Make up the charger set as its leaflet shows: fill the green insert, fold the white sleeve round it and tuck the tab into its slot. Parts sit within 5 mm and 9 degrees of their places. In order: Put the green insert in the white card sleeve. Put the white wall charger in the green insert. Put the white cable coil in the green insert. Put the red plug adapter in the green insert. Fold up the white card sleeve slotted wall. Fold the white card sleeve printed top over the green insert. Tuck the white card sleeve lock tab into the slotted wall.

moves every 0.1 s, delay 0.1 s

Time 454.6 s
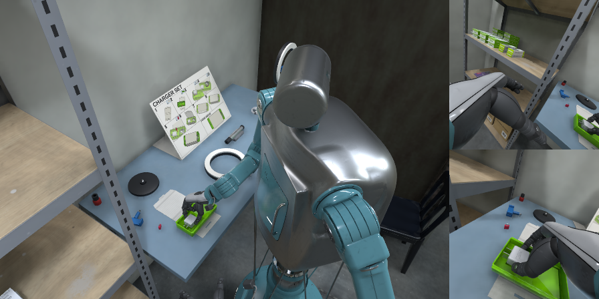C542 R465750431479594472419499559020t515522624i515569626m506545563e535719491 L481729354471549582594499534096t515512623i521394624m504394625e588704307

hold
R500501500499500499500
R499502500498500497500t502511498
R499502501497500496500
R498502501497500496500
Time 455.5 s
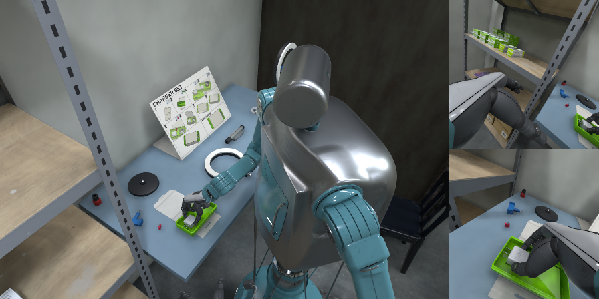C542 R464751431484593468419506559020t516522624i515569626m506545563e534719491 L481729354471549582594499534096t515512623i521394624m504394625e588704307

R500501500501500501500
R501502499502500503500
R502503498503500505500e501500501
R502503499503500505500
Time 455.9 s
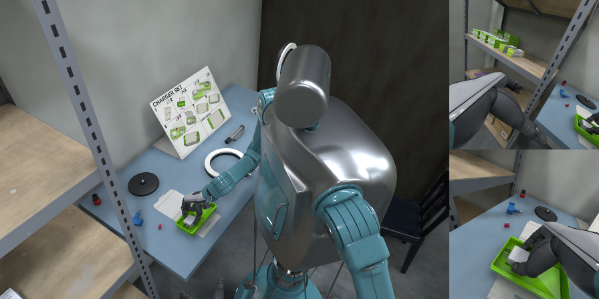C542 R464752431482593469419503559020t516522624i515569626m506545563e534719491 L481729354471549582594499534096t515512623i521394624m504394625e588704307

R501502500502500503500
R501501500501500501500
hold
hold
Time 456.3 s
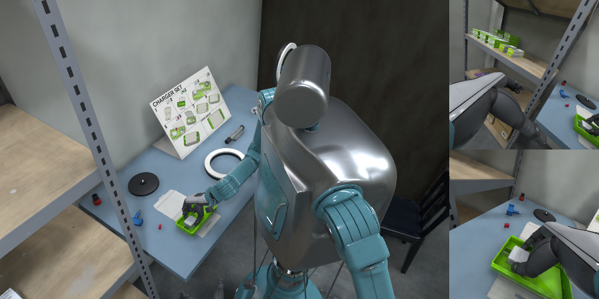C542 R465753431477593472419498559020t516522624i515569626m506545563e535719491 L481729354471549582594499534096t515512623i521394624m504394625e588704307

Rt500505499i500494499
Rt501500500i500499500
Rt500499500i500501500
Rt500499500i500502500
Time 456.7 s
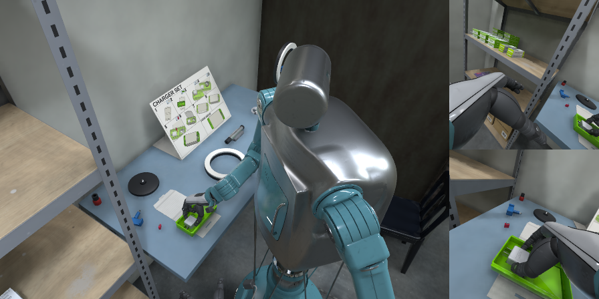C542 R465753431477593472419498559022t516521625i515570626m506545563e535719491 L481729354471549582594499534096t515512623i521394624m504394625e588704307

Rt500498500i501502500
Rt500497500i501503500
Rt500497500i500503500
Rt500497500
Rt500496500
Ri500503500
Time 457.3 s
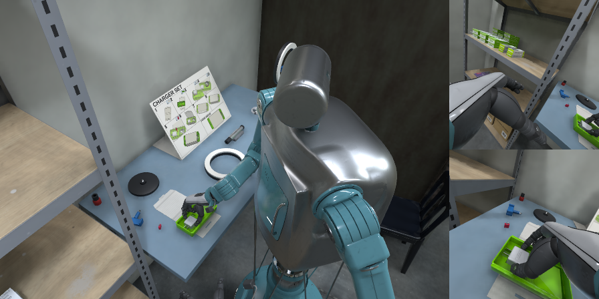C542 R465753431477593472419498559025t516519624i515572626m506545563e535719491 L481729354471549582594499534096t515512623i521394624m504394625e588704307

Rt500495500i500504500
hold
Ri500505500
Rt499495500
R500496500i499506500
R500488500t499494500
R500478499
R500472499t500499500m500500502
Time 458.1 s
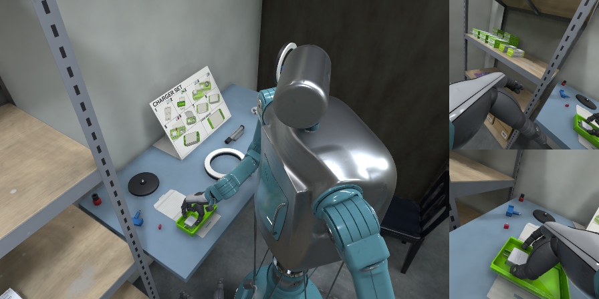C542 R465750431477593472419498559030t515516624i515576626m506545563e534719491 L481729354471549582594499534096t515512623i521394624m504394625e588704307

R500476500t500504500i500498500m500499505
R500488500t500505500i500497500m500500506
Rt500504500i500497500m500500506
Rt500503500m500500506
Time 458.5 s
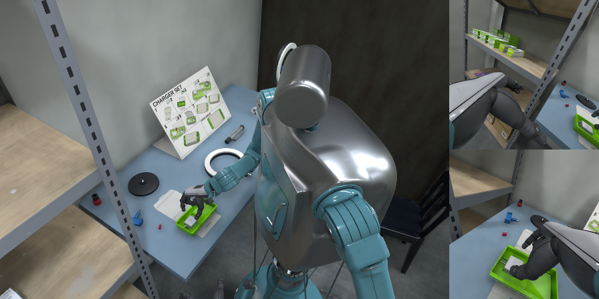C542 R465742431478593472419498559029t515517624i515576626m506544567e533719489 L481729354471549582594499534096t515512623i521394624m504394625e588704307

Ri500499500m500499505
R497496508500503502500t500494500i500506500
R494490521501507505500t500488500i500512500e500497511
R488490535501513509500t500484500i500515500e503495516
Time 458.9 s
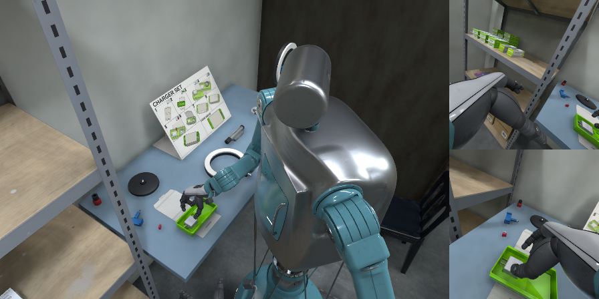C542 R464741432476593473420497560027t515518624i515576626m506544574e533719490 L481729354471549582594499534096t515512623i521394624m504394625e588704307

R480496546502521513500e507496514
R479502554502527516500e512497510
R485504558501529516500e515497509
R495503561500529515500e518496509
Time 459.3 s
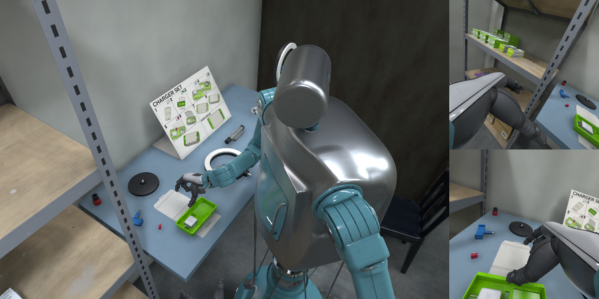C542 R457739450454588484441483579049t515503624i515591626m506543574e536717496 L481729354471549582594499534096t515512623i521394624m504394625e588704307

R505502562499529514500e521495509
R514501562498529512500e524495509
R520500560497528511500e525494508
R524500559496528510500e531496499
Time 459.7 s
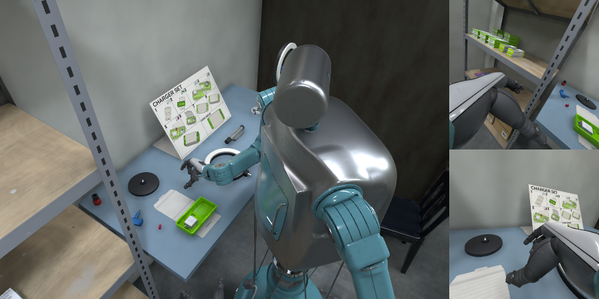C542 R457739477436577506482477596050t515502624i515591626m506543574e544715500 L481729354471549582594499534096t515512623i521394624m504394625e588704307

R526500559496528510500e534497492
R528500558496528510500e533499484
R528499558496528509500e527500483
R527499558495528509500e520502482
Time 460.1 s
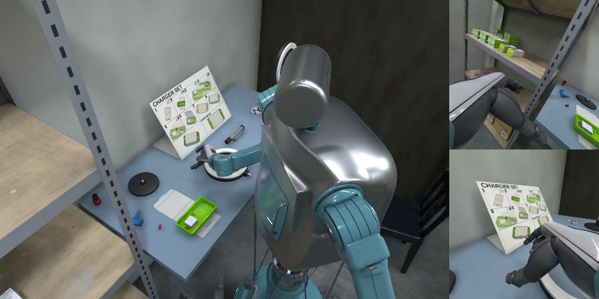C542 R467738503432568528523484596050t515502624i515591626m506543574e558713498 L481729354471549582594499534096t515512623i521394624m504394625e588704307

R527499558495528509500
R527500558495528509500
R527500558495527509500
R527500557495526508500e497500501
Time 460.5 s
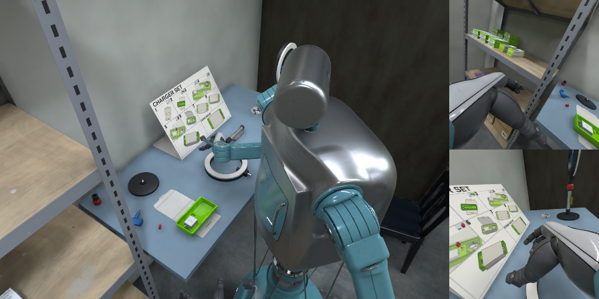C542 R479737528438562549560497580050t515502624i515591626m506543574e564714493 L481729354471549582594499534096t515512623i521394624m504394625e588704307

R528500557494524507500e495499506
R529499557494521504500e494500506
R532500556493518501500e495500506
R534500555492514499500e497496512
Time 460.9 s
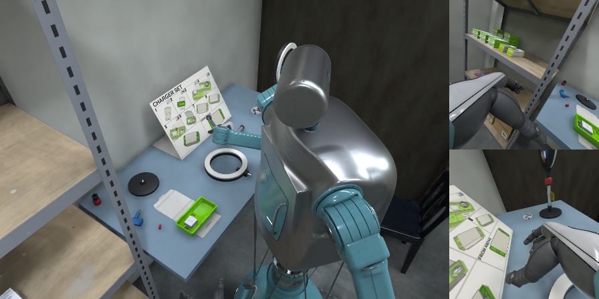C542 R491737553452561563583509555050t515502624i515591626m506543574e562714494 L481729354471549582594499534096t515512623i521394624m504394625e588704308

R536500554491511497500e500492519
R539501553490508494500e503488524
R541502551489505492500e505484526
R542501550488503491500e506481528
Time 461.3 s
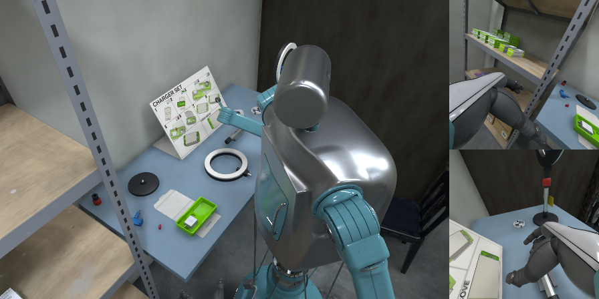C542 R506738576465571561591512539050t515502624i515591626m506543574e562711501 L481729354471549582594499534096t515512623i521394624m504394625e588704307

R543501549487501489500e505478530
R543503548487500489500e503476530
R542504547488499489500
R538508542491499491500
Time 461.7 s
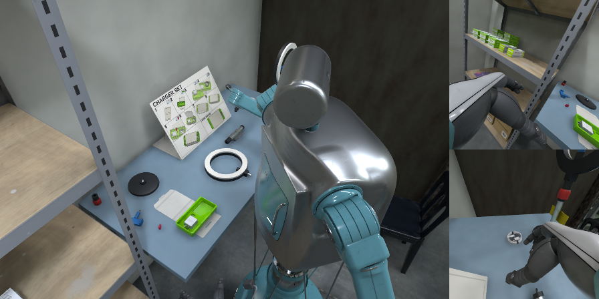C542 R525739596478585547594505535050t515502624i515591626m506543574e564702514 L481729354471549582594499534096t515512623i521394624m504394625e589704307

R532514534494499494500
R527520526497500497500
R522523520
R515519513500500499500
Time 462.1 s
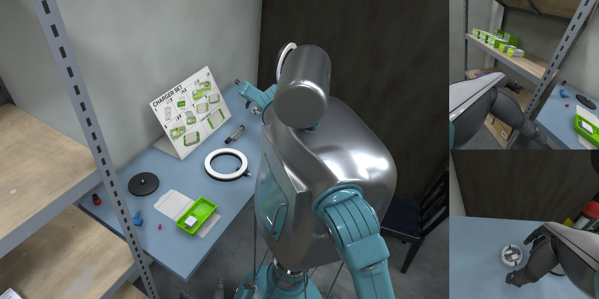C542 R539745611485591538593501535050t515502624i515591626m506543574e562695522 L481729354471549582594499534096t515512623i521394624m504394625e588704307

R507509505
hold
hold
R500501500
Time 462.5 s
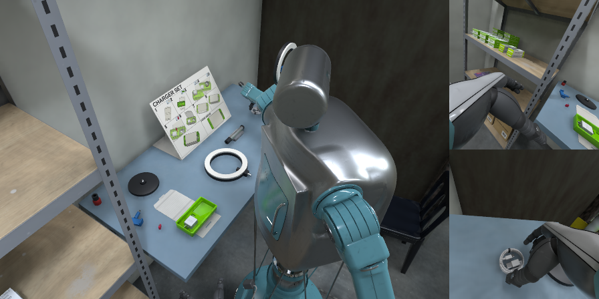C542 R543750614485591538593500536050t515502624i515591626m506543574e560695523 L481729354471549582594499534096t515512623i521394624m504394625e588704307

hold
hold
R498512505500501500500
R496523509
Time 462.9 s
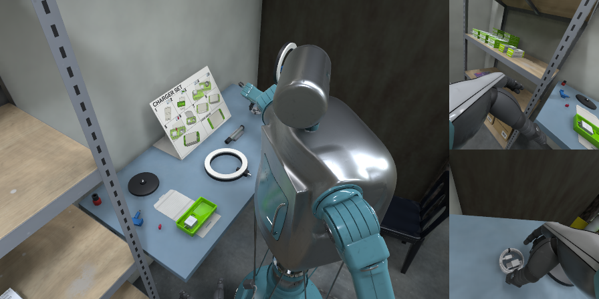C542 R543750614486591538593500535050t515502624i515591626m506543574e560695523 L481729354471549582594499534096t515512623i521394624m504394625e588704307

R496518507500501500500
R499506503
hold
hold
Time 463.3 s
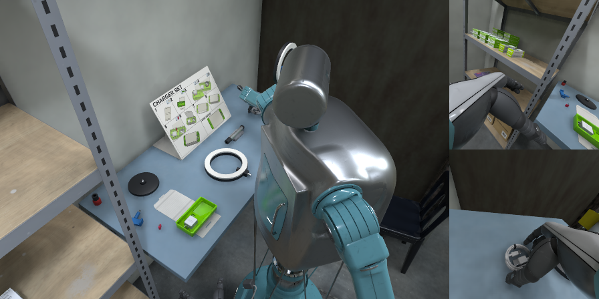C542 R542756617486591538594500534050t515502624i515591626m506543574e554695525 L481729354471549582594499534096t515512623i521394624m504394625e588704308

Rt500504500i500498500
Rt500506500i500496500
Rt500506500
Rt500505500i500496500
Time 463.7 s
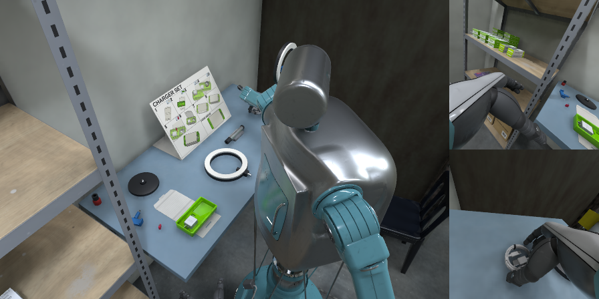C542 R542756617486591538594500534046t515505624i515589626m506543574e554695525 L481729354471549582594499534096t515512623i521394624m504394625e588704307

Rt500505500i500496500
Rt500505500i500496500
Rt500504500i500496500
Rt500501500i500499500
Rt500504500i501495500m500500499
Rt500508500i501491500m500500497
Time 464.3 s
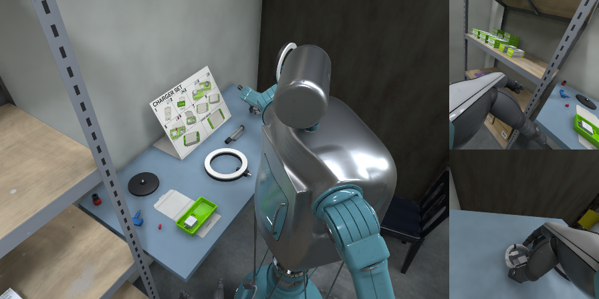C542 R542756617486591538594500534038t515511624i515584626m506543574e554695525 L481729354471549582594499534096t515512623i521394624m504394625e588704307

Rt501510499i501490499
Rt501511499i501489499m500500497
Rt501511499m500500497
Ri500490499m500500497
Rm500500497
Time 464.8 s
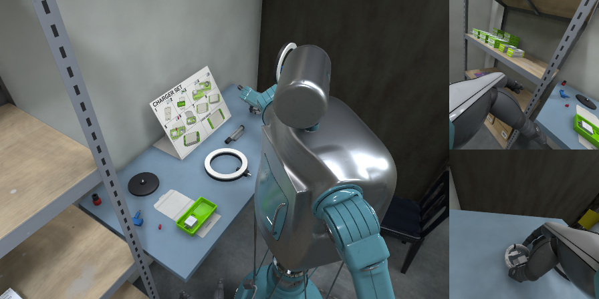C542 R542756617486591538594500534037t516512624i516583625m506544569e554695525 L481729354471549582594499534096t515512623i521394624m504394625e588704307

R499498499
R497486498m500500497
R493474494501498501500e517497497
R485470482503492504500m500500497e531502487
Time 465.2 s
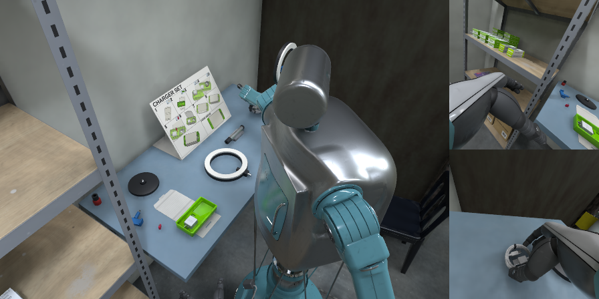C542 R541752616486591538594500534037t516512624i515583625m506544566e555695524 L481729354471549582594499534096t515512623i521394624m504394625e588704307

R476474469505486507500
R469481458508479510500
R464487453509474512500t500511499m500501499
R463490450509472513500e538508458
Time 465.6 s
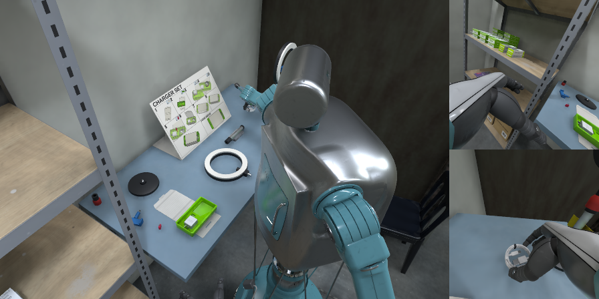C542 R530742602467585541583506556037t516512624i515583625m506544564e569698515 L481729354471549582594499534096t515512623i521394624m504394625e588704308

R462492449509472513500e533503462
R461494449507472511500e528499467
R461495449506471509500e522496474
R461497450505471506500e519492482
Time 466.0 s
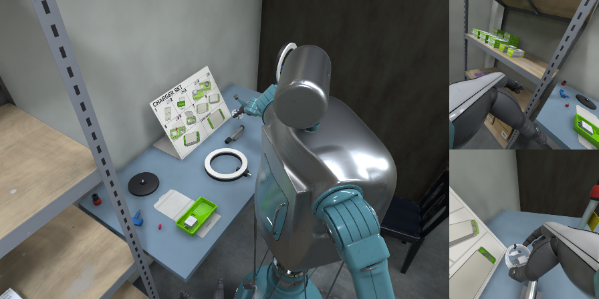C542 R513738581440573531553508584037t515512624i515583625m506545563e583700499 L481729354471549582594499534096t515512623i521394624m504394625e588704307

R461499449504471504500e516489491
R461500449503470502500
R461501449502469501500
R460501449502469500500
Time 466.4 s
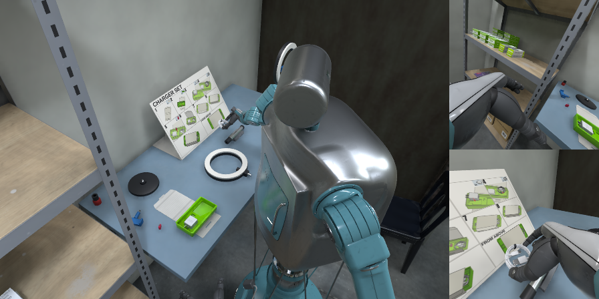C542 R496738559428569507514505599037t515512624i515583625m506545563e589696494 L481729354471549582594499534096t515512623i521394624m504394625e588704308

R460502449502469498500
R461502448502469497500e493482536
R462502447502469498500e487482540
R464502446502469498500e480483541
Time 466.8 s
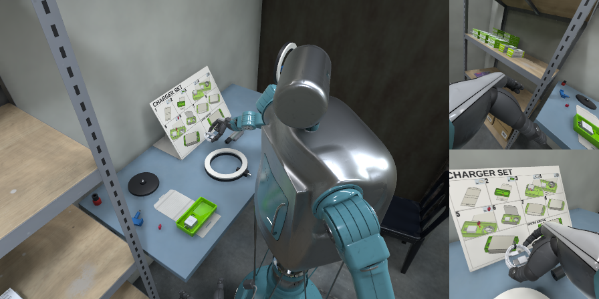C542 R480738536434572479471502596037t515512624i515583625m506545563e589690504 L481729354471549582594499534096t515512623i521394624m504394625e588704307

R466501444503469498500e473484541
R469500442503469498500
R473500441502469499500
R477500439502468499500
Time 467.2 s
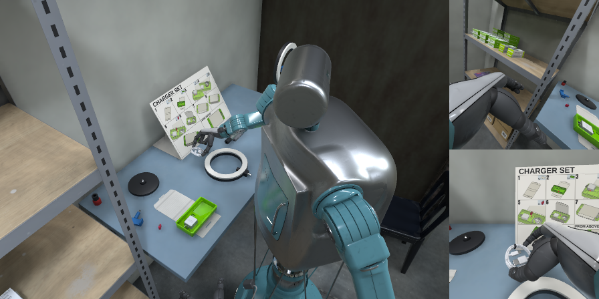C542 R467739512450575456433499574037t515512624i515583625m506545563e579684520 L481729354471549582594499534096t515512623i521394624m504394625e588704307

R480499437503468499500
R483498436503468500500
R486498436502468500500
R489498438502468500500e429479522
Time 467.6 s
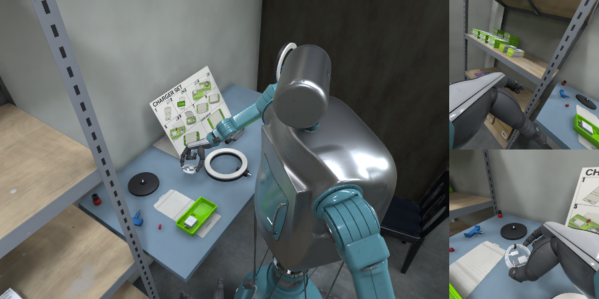C542 R460738484475577442407497537037t515512624i515583625m506545563e560679533 L481729354471549582594499534096t515512623i521394624m504394625e588704308

R491498442503469500500
R494499456503473501500
R497499471502479501500e454483502
R499499479501482501500e465487499
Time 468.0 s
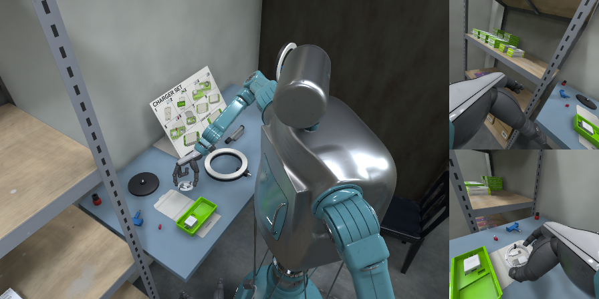C542 R458738463499579439400496497037t515512624i515583625m506545563e532672539 L480729354471549582594499534096t515512623i521394624m504394625e588704308

R499499480501483501500e469490497
R499500482502483501500e469490495
R500500484502483501500e473491495
R501500486502483502500
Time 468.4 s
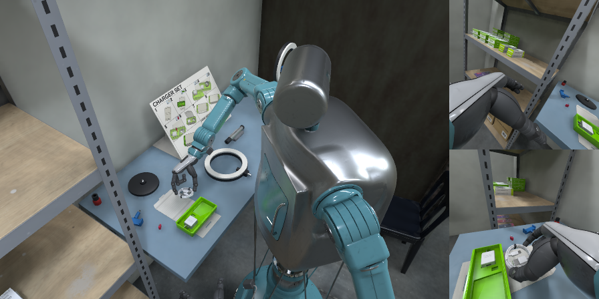C542 R459738454513581443404496472037t515512624i515583625m506545563e518668538 L481729354471549582594499534096t515512623i521394624m504394625e588704308

R502500486502482502500
R505501486503478502500
R507501485503474503500
R509500487502471503500
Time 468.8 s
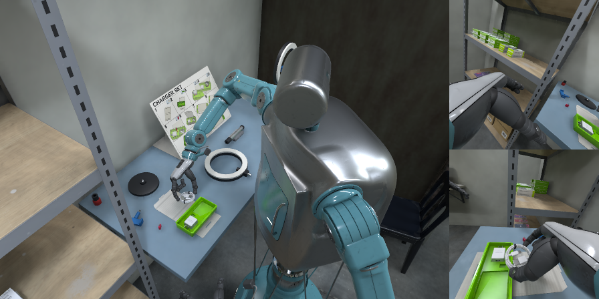C542 R460739449526583452416495446037t515512624i515583625m506545563e511668535 L481729354471549582594499534096t515512623i521394624m504394625e588704308

R511500491502468504500
R513501494503466505500
R514503496504466505500
R514503498504467504500
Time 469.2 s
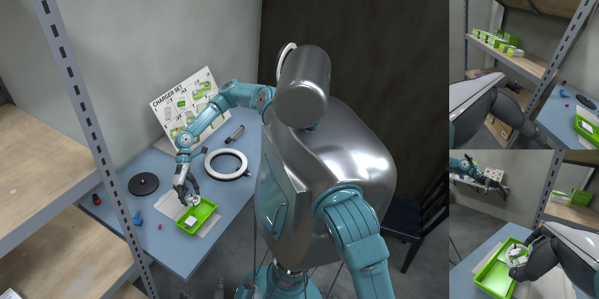C542 R466739446539587470450493413037t515512624i515583625m506545563e506676530 L481729354471549582594499534096t515512623i521394624m504394625e588704307

R515504499504467504500
R516507499504467504500
R516512498503469504500
R512519498502477503500
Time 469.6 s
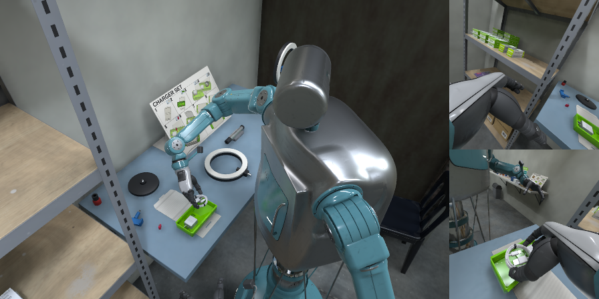C542 R473742446542591495497496400037t515512624i515583625m506545563e499682523 L481729354471549582594499534096t515512623i521394624m504394625e588704307

R506526499502488502500
R503523500e497507492
R501512501500499500500
hold
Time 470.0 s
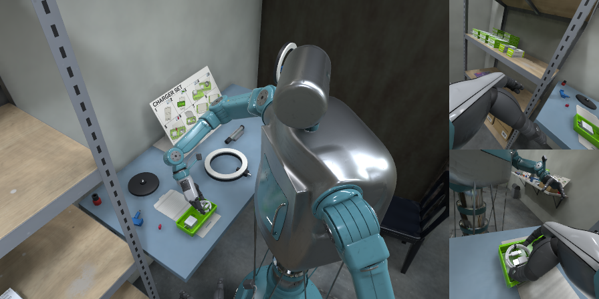C542 R475751446540592504513498401037t515512624i515583625m506545563e496687517 L481729354471549582594499534096t515512623i521394624m504394625e588704307

R500500500
hold
R500501500
R500503499500498501500
R500505499
R499506500499499501500
